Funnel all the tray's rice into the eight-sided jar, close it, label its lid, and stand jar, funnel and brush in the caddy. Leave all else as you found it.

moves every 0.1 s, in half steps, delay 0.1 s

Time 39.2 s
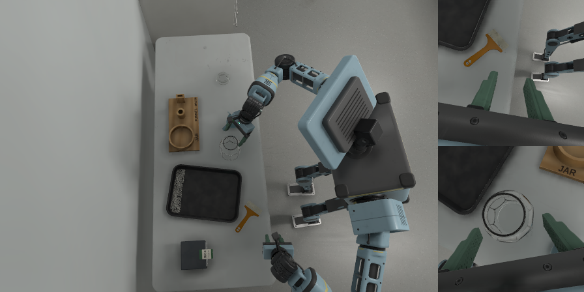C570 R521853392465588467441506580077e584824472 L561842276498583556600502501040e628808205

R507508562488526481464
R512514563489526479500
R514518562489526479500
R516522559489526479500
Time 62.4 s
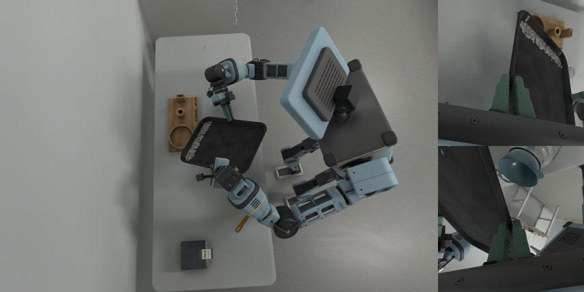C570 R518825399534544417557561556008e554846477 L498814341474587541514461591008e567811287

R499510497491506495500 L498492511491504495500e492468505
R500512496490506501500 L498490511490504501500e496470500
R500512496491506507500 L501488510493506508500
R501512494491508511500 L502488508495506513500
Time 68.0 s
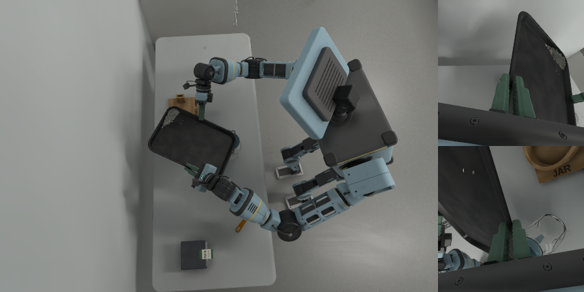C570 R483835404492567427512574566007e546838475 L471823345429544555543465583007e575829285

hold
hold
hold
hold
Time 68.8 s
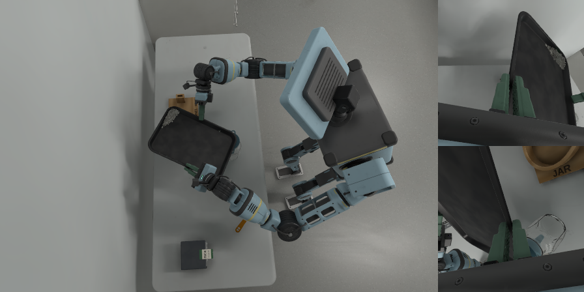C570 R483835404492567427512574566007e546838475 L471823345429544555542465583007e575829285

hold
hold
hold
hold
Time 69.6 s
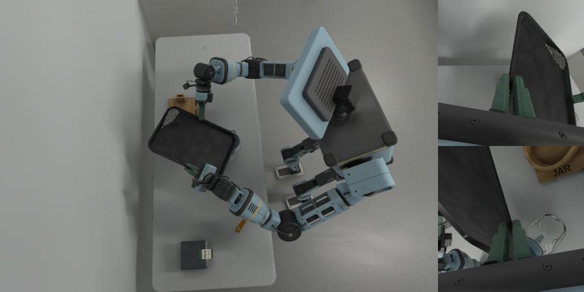C570 R483835404492567426512574566007e546838475 L471823345429544555542465583007e575829285

hold
hold
R501498498e500514481
Re500526461
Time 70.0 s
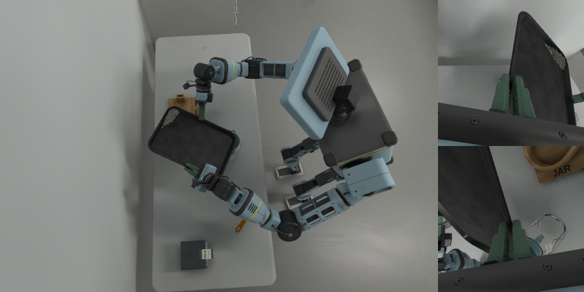C570 R483835404492567427512574566007e546839474 L471823345429544555542465583007e575829285

R499498497499500502500e501528452
R499498497e499526446
Re499524446
Re499516462
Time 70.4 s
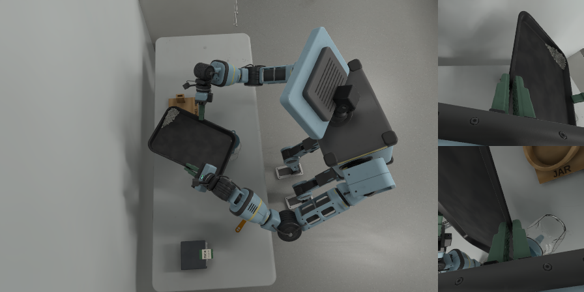C570 R483835404492568427512574567007e546845463 L471823345429544555542465583007e575829285

hold
hold
hold
R499496497501500503500 L498496503501502503500
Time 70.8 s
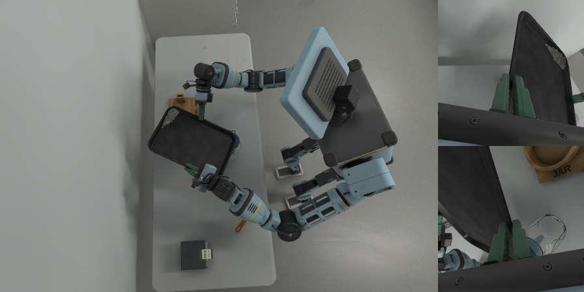C570 R483835404492567427512574566007e546846461 L471823345429544555542465583007e575829285

R497494498501500505500e497492512 L495496501501502505500
R494492499503500507500e496488519 L493494503503502507500
R493490500504500509500e496488519 L492494502504502509500
R493490500504500509500e497488517 L491492504504502509500
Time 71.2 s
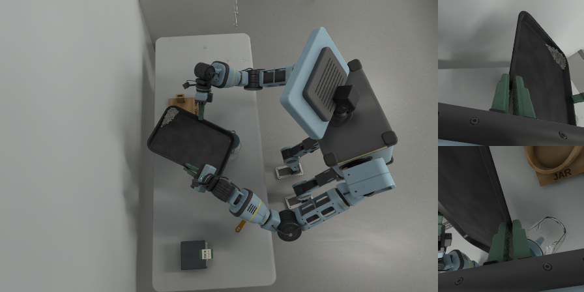C570 R482833404488568428510573568007e546844464 L470823345427540556545465582007e575830285

R494490499504500509500e497488517 L492494502504502509500
R494490499502500508500e497488517 L493494503502502508500
R496492500503500507500e496488514 L493496503503502507500
R496490500503500507500e497490510 L495494504503502507500
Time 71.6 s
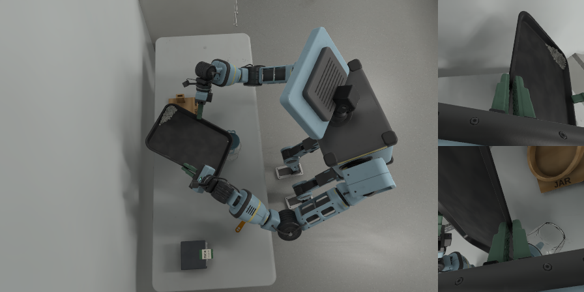C570 R481831404483569430506572569007e545841468 L468821345426534558548466581007e575831286

R497492501503500507500 L498494503503502507500
R497492501503500507500 L498494503503502507500
R498492499501500505500 L498494503501502505500
R500494500501500505500 L498494503501502505500
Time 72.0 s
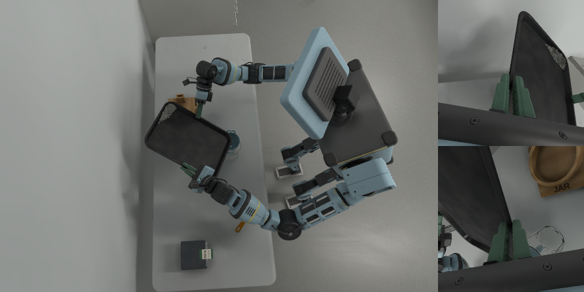C570 R480830405479570432504570571007e545841469 L467820345425529560550466580007e576832286

R500494500501500505500 L498496503501502505500
R500494500501500505500 L498496503501500505500
R500494500501498505500 L500496504502500504500
R500494500502498504500 L501494503502502504500
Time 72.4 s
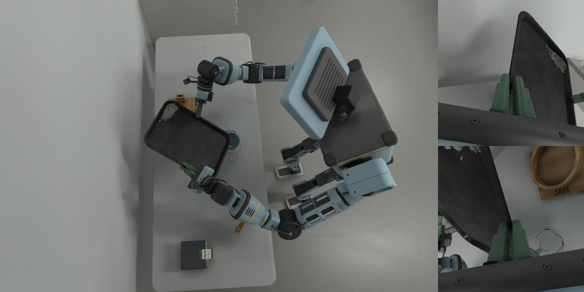C570 R480829405476570433502569572007e545840470 L467820346424525560552467579007e576833287

R501494498502500504500 L501494503502502504500
R501494498502500504500 L501496503501502505500
R500494500502500504500 L500496504
R500494500502500504500 L500496504501500505500
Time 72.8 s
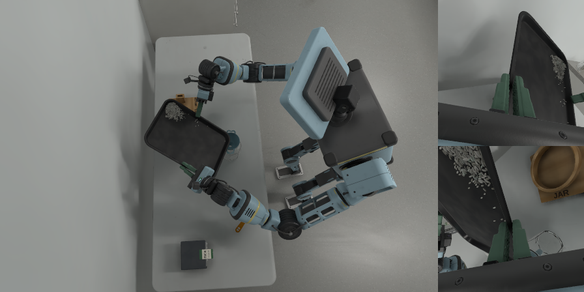C570 R480827405473570434500568573007e545840470 L467819346424522561554467578007e576834287

R501494498501500505500 L500496504
R501494498 L500496504502502504500
R501494498502498504500 L500494504501502505500
R500494500501498505500 L500494504501502505500
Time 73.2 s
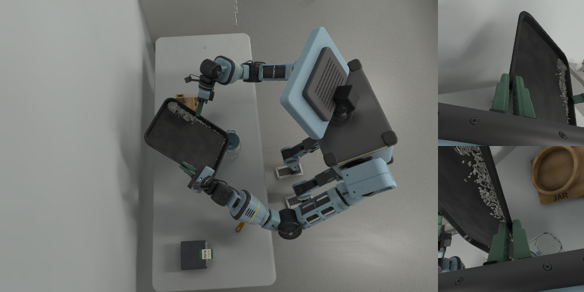C570 R480826406471570435499567574007e545839471 L467818346424519562555468577007e577835287

R503494499
R503494499502500504500 L500496504502502504500
R501492498502500504500 L500494504501502505500
R500494500502498504500
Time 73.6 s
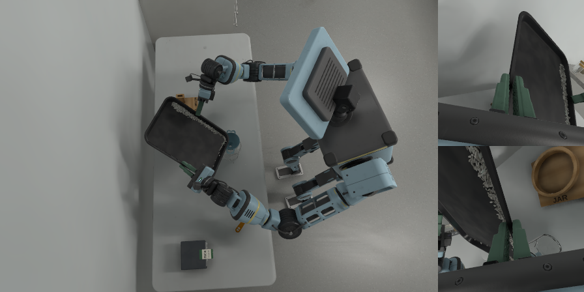C570 R480825406468570437497566575007e545839471 L466817346424515563557469576007e577835288

R500494500501498505500 L501494505501500505500
R502494501 L500496504501502505500
R503494499502500504500 L500496504502502504500
R501494498502500504500 L500496504502502504500
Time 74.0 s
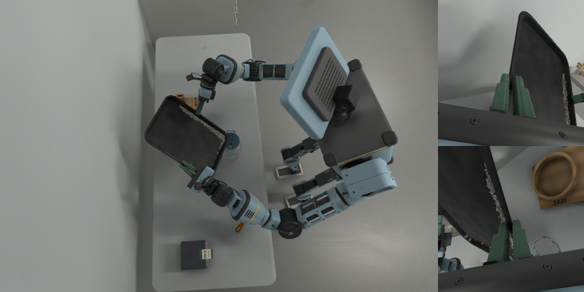C570 R480824406466570437495565575007e545839472 L466816347424512564558470576007e577836288

R501494498502500504500 L500496504501500505500
R500494500502498504500 L500494504
R500494500502498504500 L500494504501502503500
R501496498502500504500 L500496504502502504500
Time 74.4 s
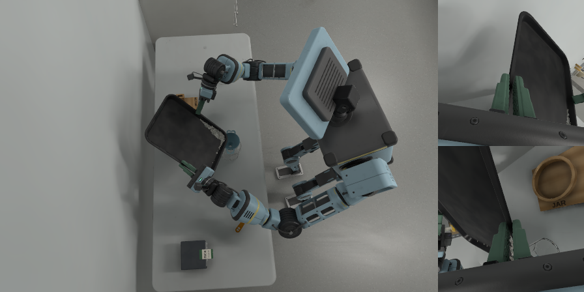C570 R480822406463570439494564577007e545838472 L466816347423509564559470575007e577836289

R501496498502500504500 L500496504501502505500
R501496498501498503500
R501496498501498503500 L501496505
R501498498
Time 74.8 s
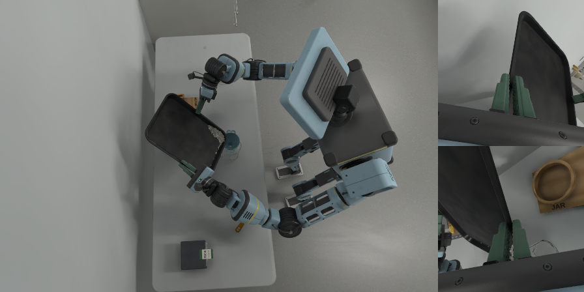C570 R480822407461570440493563577007e545838472 L466815347424507564560471574007e577837289

L501498503
hold
hold
R504498498501498503500 L504494505498500503500
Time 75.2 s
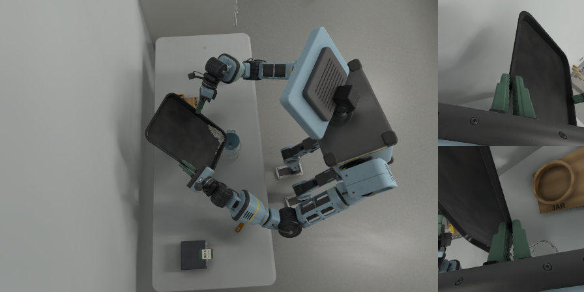C570 R480821407461570440492563577007e545838473 L466815347424507564560471574007e577837289

R505496499499498506500 L509488505499500506500
R508496498498498508500 L511484504498500508500
R510494499498498508500 L513482505497500510500
R510496499498498508500 L513484505497500510500
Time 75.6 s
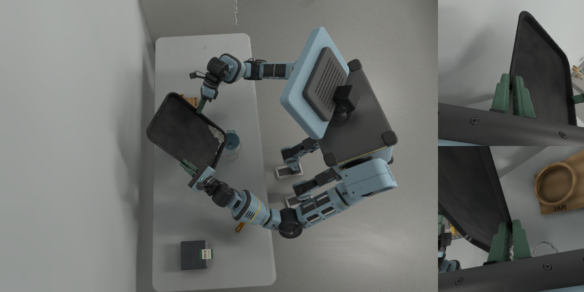C570 R481820407458567439489564576007e547840474 L468812347423504564561475575007e579838288

R510496499498498508500 L513484505497500510500
R510496499497496510500 L513482505497500510500
R508494498497496510500 L513482505497500510500
R510494499498498508500 L513482505497500510500
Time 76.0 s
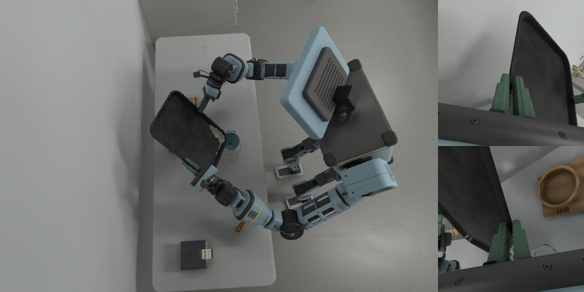C570 R483819407454562437484565575007e550842476 L471809348423500563562481576007e580839287

R511494497498498508500e510512499 L513482505495500509500
R508494498498496508500e511514497 L513482505495500509500
R508496498498496508500 L514484504497500510500
R510494499498498508500 L516484505497502510500
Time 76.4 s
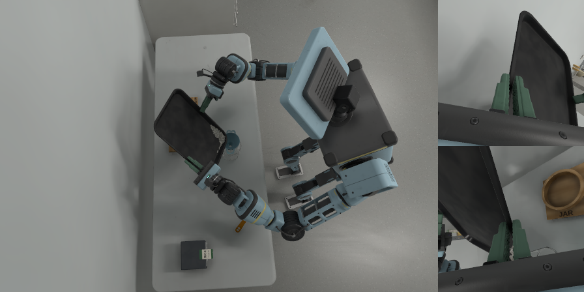C570 R485818407450557435480566573007e552845476 L474805348422497563563488577007e581839285

R511494497498498508500 L515486506498502508500
R510494499499498509500 L513486505498500508500
R510496499499498509500 L513488505498500508500
R510496499499498509500 L513488505497502510500
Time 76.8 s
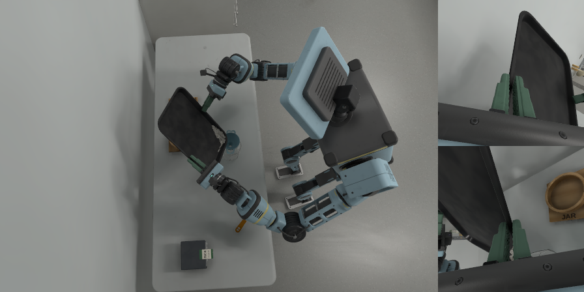C570 R487817407447553434476566572007e555847477 L477802348423494563564493577007e582840284

R510494499499498509500 L513486505498502511500
R510494499499498509500 L515488506499500509500
R511494497500498507500 L515488506498500508500
R513494498500498507500 L513490505498502508500
